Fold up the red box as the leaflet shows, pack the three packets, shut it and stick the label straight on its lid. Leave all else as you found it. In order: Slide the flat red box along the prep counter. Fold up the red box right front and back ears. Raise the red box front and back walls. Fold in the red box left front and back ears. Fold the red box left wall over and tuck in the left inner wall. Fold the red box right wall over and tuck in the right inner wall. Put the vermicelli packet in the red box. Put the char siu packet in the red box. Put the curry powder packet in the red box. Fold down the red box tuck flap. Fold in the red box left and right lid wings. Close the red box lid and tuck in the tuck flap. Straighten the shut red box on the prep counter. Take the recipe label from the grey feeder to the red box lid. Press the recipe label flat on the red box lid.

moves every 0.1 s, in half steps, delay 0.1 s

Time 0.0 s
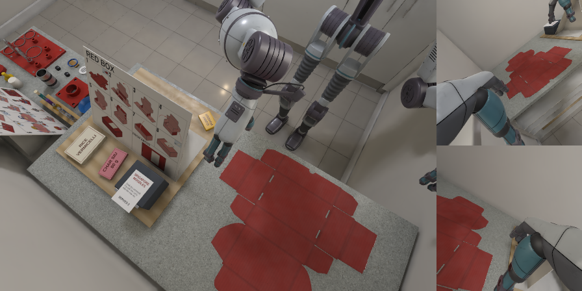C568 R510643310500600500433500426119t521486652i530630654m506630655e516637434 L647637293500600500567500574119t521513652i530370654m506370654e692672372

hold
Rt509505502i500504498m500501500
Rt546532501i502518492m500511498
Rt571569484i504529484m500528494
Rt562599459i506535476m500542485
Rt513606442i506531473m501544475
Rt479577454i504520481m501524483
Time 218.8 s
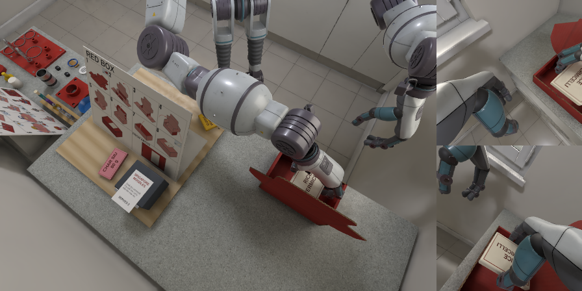C568 R569661289500600500583500444085t522505653i530610655m506611654e462622375 L614652324465592519440462571050t521477653i530407654m506407655e653632435

hold
Rt499511500
hold
hold
R495516497500502500500
R491532491
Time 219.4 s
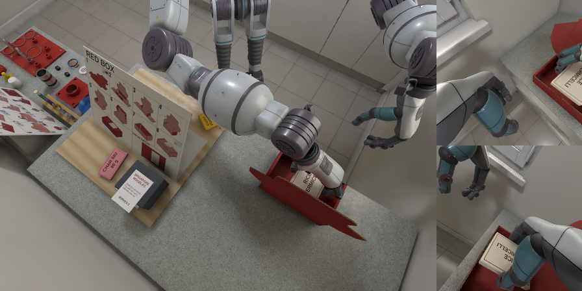C568 R569662289500600500583500444085t521505653i530610655m506611654e462623376 L614652324465592519440462571050t521477653i530407654m506407655e653632435

R491548491
R496548495
R498548499
R500550500
R500550500
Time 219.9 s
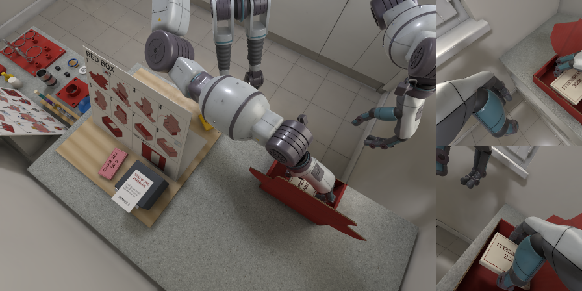C568 R568674288500600500582500443085t521505653i530610655m506611654e464627378 L614652324465592519440462571050t521477653i530407654m506407655e653632435

R500548500
R500538500
R500530500
R500522500
R500516500t500508501i500495500m500497500
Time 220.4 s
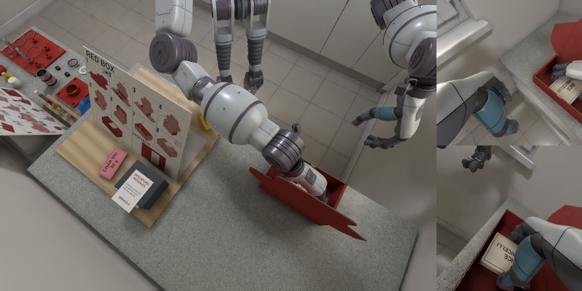C568 R568685288500600500583500444085t521505653i530610655m506611654e465630380 L614652324465592519440462571050t521477653i530407654m506407655e653632435

Rt500503500i500498500m500499500
Rt500499500i500501500m500501500
hold
Ri500501500m500501500
Rt500499500i500501500m500502500
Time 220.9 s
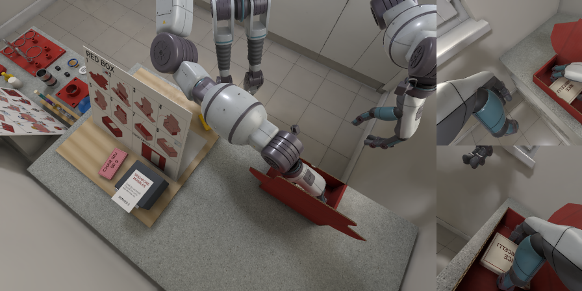C568 R568686288500600500583500444089t521503653i530612655m506612654e465631381 L614652324465592519440462571050t521477653i530407654m506407655e653632435

Rt500497500i500503500m500504500
Rt500493500i500507500m500508500
Rt500491500i500510500m500513500
Rt500493500i500508500m500515500
Rm500512500
hold
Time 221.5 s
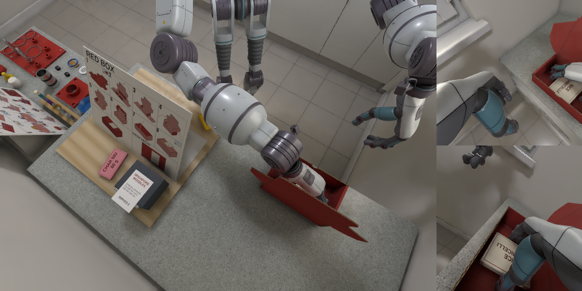C568 R568686288500600500582500443111t521493653i530623655m506626654e465631381 L614652324465592519440462571050t521477653i530407654m506407655e653632435

hold
Rm500501500
Rm500499500
Rm500497501
Rm500496501
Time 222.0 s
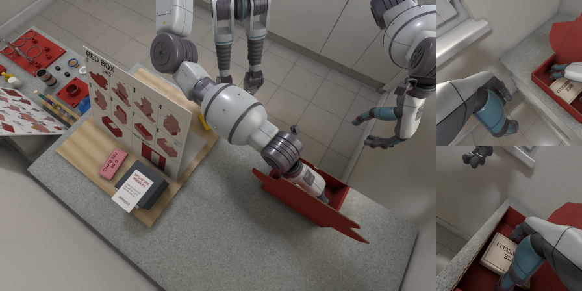C568 R568686288500600500583500444114t521492653i530623655m506629654e465631381 L614652324465592519440462571050t521477653i530407654m506407655e653632435

R500498500m499496501
R500482500m499495500
R498462499m500495500
R500436497m500498500
R500426500
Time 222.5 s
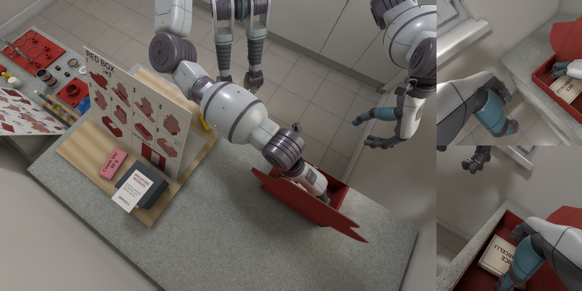C568 R567679287500600500582500443110t521492653i530623655m505623655e464629379 L614652324465592519440462571050t521477653i530407654m506407655e653632435

R502420501
R500422500
R500432500
R500448500
R500472500500500500500
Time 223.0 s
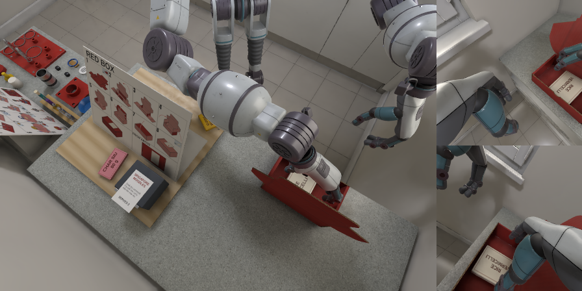C568 R568660288500600500582500443111t521492653i530623655m505624655e462623376 L614652324465592519440462571050t521477653i530407654m506407655e653632435

hold
hold
hold
hold
hold
Re490486493
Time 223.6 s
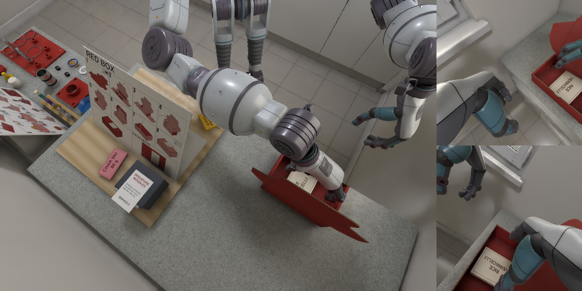C568 R568659288500600500582500443111t521492653i530623655m505624655e462623375 L614652324465592519440462571050t521477653i530407654m506407655e653632435

R502500501e475464483
Re467446474
Re467442474
Re471442475
Re476440476
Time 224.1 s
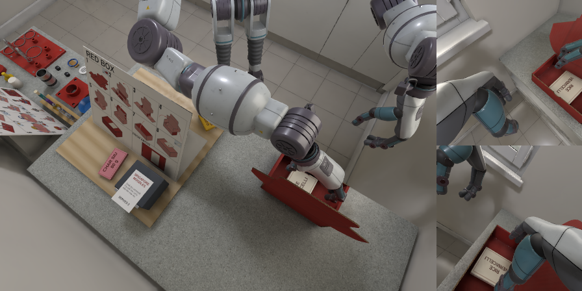C568 R568659288500600500582500443111t521492653i530623655m505624655e455610370 L614652324465592519440462571050t521477653i530407654m506407655e653632435

Re479436478
Re483436478
Re488436479
R500500500e489438480
Re494436481
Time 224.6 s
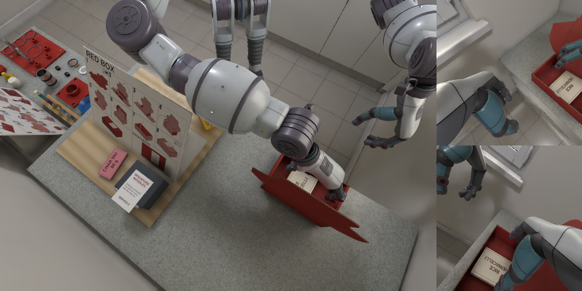C568 R568659288500600500582500443111t521492653i530623655m505624655e451593364 L614652324465592519440462571050t521477653i530407654m506407655e653632435

R502498501e498434482
Re502434484
Re505436486
Re509436487
Re511442488
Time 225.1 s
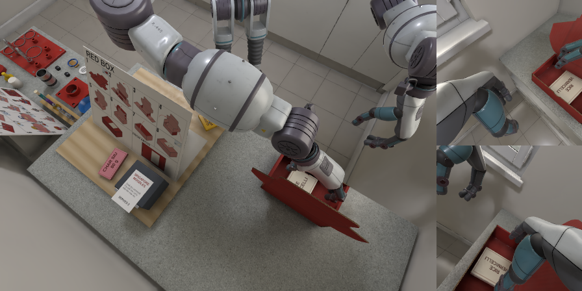C568 R568659288500600500582500443111t521492653i530623655m505624655e452576360 L614652324465592519440462571050t521477653i530407654m506407655e653632435

hold
hold
hold
hold
R500500500
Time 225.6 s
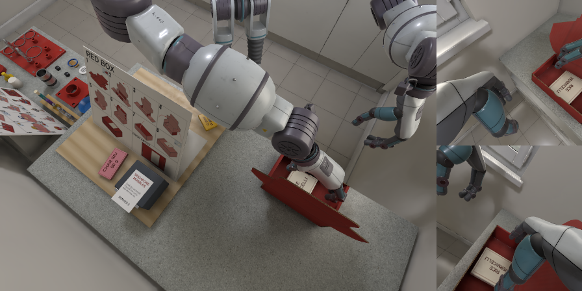C568 R568659288500600500582500443111t521492653i530623655m505624655e453572359 L614652324465592519440462571050t521477653i530407654m506407655e653632435

R500496503t500502500i500499500m500498500
R501472508t500506500i500495500m500495500e493478500
R501442516t500509500i500492500m500492500e486462500
R503412524500498500500t500510500i500490500m500490500e479448502
R504402532t500510500i500490500m500489500e478446504
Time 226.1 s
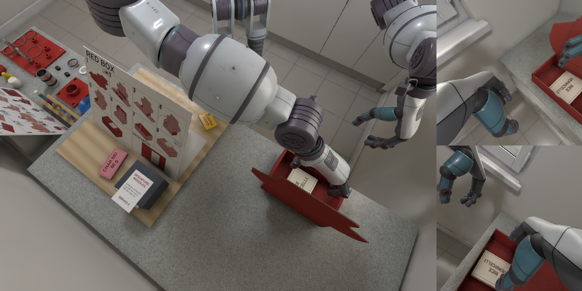C568 R568648291500600500583500444093t521502653i530615655m505615655e450566359 L614652324465592519440462571050t521477653i530407654m506407655e653632435

R504392532500498500500t500504500i500498500m500499500e478442504
R505392531500496500500t501518500i500490500m500495499e479442505
R503394531t500501500i500499500m500498500e482444505
R498394530502498501500t500502500i500499500m500498500e480446508
R487394532502498501500t500494499i500502499m500499500e472448512
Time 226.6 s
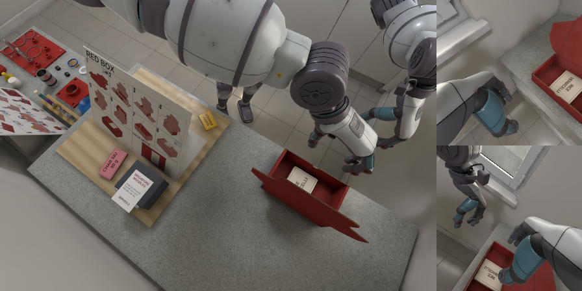C568 R569620299500600499584499445076t521511654i530608655m505609654e444551361 L614652324465592519440462571050t521477653i530407654m506407655e653632435

R470400535503496500500t500497500e459452517
R443416533t500498500i500499500e438462525
R420434530502496501500e424474532
R402456524e412486538
R393476520e406498544
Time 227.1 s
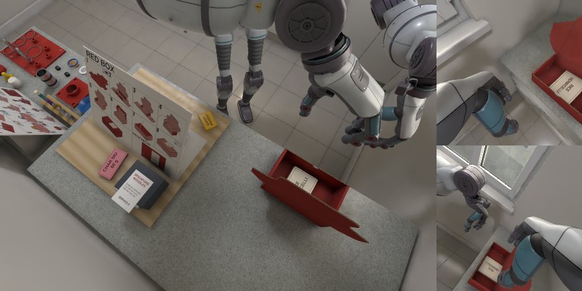C568 R553600307500600499585499448078t521509653i530607655m505608654e427541368 L614652324464592519440462571050t521477653i530407654m506407655e653632435

R388494517503498500500m500499500e405508548
R386498515e409512553
R385500514502498501500e412514555
R386502515502498501500e418514557
R386504515502496501500e421516560
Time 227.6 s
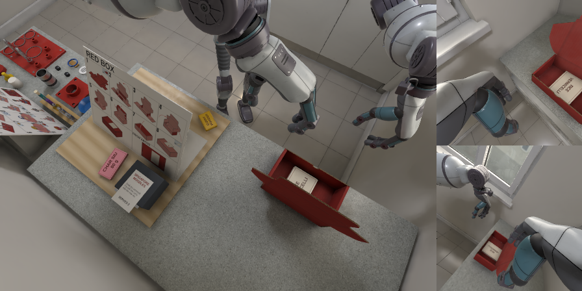C568 R524599312500600500586500449078t521509653i530607655m505607654e403545382 L614652324464592519440462571050t521477653i530407654m506407655e653632435

R388500514e427514561
R388502514502498501500e430516565
R389504515502498501500e434516566
R389502515e437516568
R388506514502498501500e443516567
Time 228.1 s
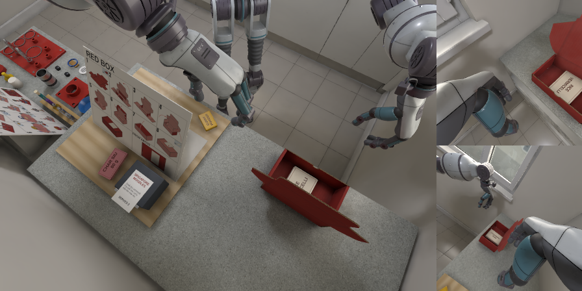C568 R495599316500600499587499451078t521509653i530607655m505607654e384549400 L614652324464592519440462571050t521477653i530407654m506407655e653632435

R388514509502498501500e451518563
R391522506502498501500e455518561
R393534503502498501500e460520557
R397542501502498501500e465520553
R402548497500498500500e472518546
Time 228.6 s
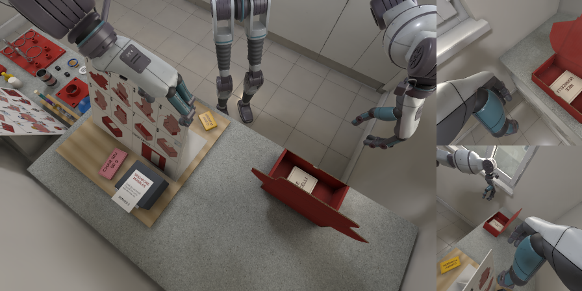C568 R466606318500600500588500453078t521509653i530607655m505607654e373554416 L614652324465592519440462571050t521477653i530407654m506407655e653633435

R404556494500498500500
R407564493
R409568490502498501500
R412568487
R413570488499498502500
